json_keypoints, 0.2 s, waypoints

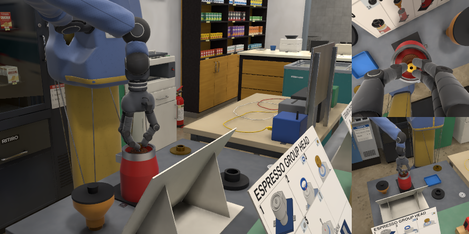R 728 -366 194, 0 0 -100, -30 -96 0, 10, tips 0 -18 175, 15 14 177, -15 15 177. Base. Camera 1568 -1038 588, -68 68 -28, 71 71 0
{"arm": {"points": [728.5, -365.3, 313.8, 732.6, -351.4, 193.7, 723.7, -379.8, 193.8], "thumb": [0.0, -17.8, 174.8], "index": [15.2, 14.0, 177.3], "middle": [-15.2, 15.0, 177.3]}, "base": [0.0, 0.0, 0.000]}

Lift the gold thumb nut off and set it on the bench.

{"arm": {"points": [727.0, -364.0, 315.8, 722.9, -355.0, 195.8, 730.6, -373.4, 195.8], "thumb": [0.0, 21.1, 151.4], "index": [15.2, -19.2, 159.3], "middle": [-15.2, -16.1, 161.2]}, "base": [-0.3, 0.6, 0.000]}
